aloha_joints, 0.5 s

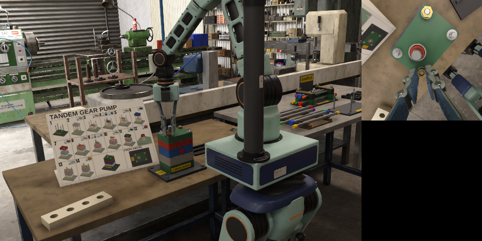R joints 9 18 28 123 -13 42 -116, 404 101 194, 0 0 -100, -60 -80 0, 17. Torso joints 426. Base. Camera -723 800 608, 80 -54 -27, -57 -82 -5
[0.165, 0.315, 0.487, 2.148, -0.224, 0.728, -2.027, 0.12, 0.426, 0.000, 0.000, 0.000]

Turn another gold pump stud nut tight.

[-0.036, 0.294, 0.252, 2.144, -0.107, 0.718, -0.948, 0.10, 0.426, 0.000, 0.000, 0.000]
